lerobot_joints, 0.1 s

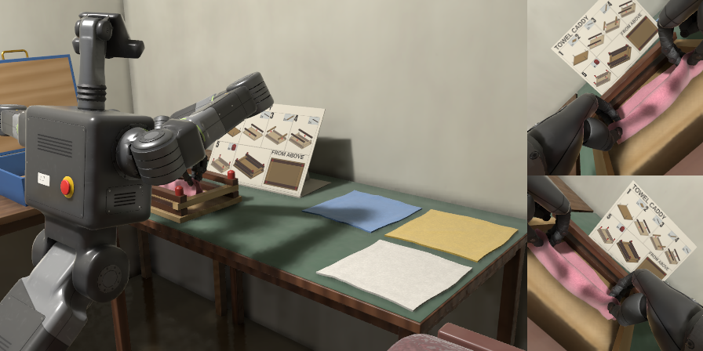R joints 116 0 -108 112 -124 80 -67, 436 99 842, 11 1 -99, 99 11 11, 2, tips 16 41 122, 23 59 125, 7 58 124, -10 43 56, -22 42 51. L joints 90 83 -88 132 54 -52 48, 449 287 834, 11 -3 -99, -97 24 -11, 2, tips 16 -41 122, 22 -58 125, 5 -57 124, -10 -43 56, -22 -42 51. Torso joints 180. Base. Camera -674 -1133 1349, 73 62 -29, 64 -77 -3
{"right_j1.pos": 116.1, "right_j2.pos": 0.4, "right_j3.pos": -108.5, "right_j4.pos": 111.8, "right_j5.pos": -124.0, "right_j6.pos": 80.4, "right_j7.pos": -66.7, "right_grip.pos": 2, "right_thumb_x.pos": 16.0, "right_thumb_y.pos": 41.4, "right_thumb_z.pos": 122.5, "right_index_x.pos": 22.7, "right_index_y.pos": 58.6, "right_index_z.pos": 125.3, "right_middle_x.pos": 7.5, "right_middle_y.pos": 58.1, "right_middle_z.pos": 124.3, "right_ring_x.pos": -10.1, "right_ring_y.pos": 42.7, "right_ring_z.pos": 55.7, "right_little_x.pos": -22.0, "right_little_y.pos": 41.9, "right_little_z.pos": 51.1, "left_j1.pos": 90.4, "left_j2.pos": 82.6, "left_j3.pos": -87.9, "left_j4.pos": 132.0, "left_j5.pos": 53.6, "left_j6.pos": -52.3, "left_j7.pos": 47.6, "left_grip.pos": 2, "left_thumb_x.pos": 15.8, "left_thumb_y.pos": -41.1, "left_thumb_z.pos": 122.3, "left_index_x.pos": 22.4, "left_index_y.pos": -58.4, "left_index_z.pos": 124.6, "left_middle_x.pos": 4.7, "left_middle_y.pos": -57.4, "left_middle_z.pos": 124.1, "left_ring_x.pos": -10.0, "left_ring_y.pos": -43.3, "left_ring_z.pos": 56.2, "left_little_x.pos": -21.7, "left_little_y.pos": -42.1, "left_little_z.pos": 50.9, "t1.pos": 180.3, "forward.pos": 0.0, "left.pos": 0.0, "turn_left.pos": 0.0}

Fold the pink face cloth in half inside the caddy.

{"right_j1.pos": 115.8, "right_j2.pos": -0.3, "right_j3.pos": -108.9, "right_j4.pos": 112.6, "right_j5.pos": -125.1, "right_j6.pos": 81.2, "right_j7.pos": -65.1, "right_grip.pos": 0, "right_thumb_x.pos": 18.4, "right_thumb_y.pos": 64.6, "right_thumb_z.pos": 111.4, "right_index_x.pos": 20.6, "right_index_y.pos": 43.6, "right_index_z.pos": 119.2, "right_middle_x.pos": 5.9, "right_middle_y.pos": 46.0, "right_middle_z.pos": 118.3, "right_ring_x.pos": -10.3, "right_ring_y.pos": 43.0, "right_ring_z.pos": 55.3, "right_little_x.pos": -21.4, "right_little_y.pos": 41.1, "right_little_z.pos": 51.5, "left_j1.pos": 89.5, "left_j2.pos": 83.7, "left_j3.pos": -88.3, "left_j4.pos": 132.9, "left_j5.pos": 52.1, "left_j6.pos": -51.0, "left_j7.pos": 48.4, "left_grip.pos": 0, "left_thumb_x.pos": 18.9, "left_thumb_y.pos": -63.3, "left_thumb_z.pos": 111.5, "left_index_x.pos": 20.8, "left_index_y.pos": -45.5, "left_index_z.pos": 119.6, "left_middle_x.pos": 4.9, "left_middle_y.pos": -45.2, "left_middle_z.pos": 118.0, "left_ring_x.pos": -10.3, "left_ring_y.pos": -42.7, "left_ring_z.pos": 56.7, "left_little_x.pos": -21.4, "left_little_y.pos": -42.1, "left_little_z.pos": 50.9, "t1.pos": 180.3, "forward.pos": -0.1, "left.pos": 0.0, "turn_left.pos": 0.0}
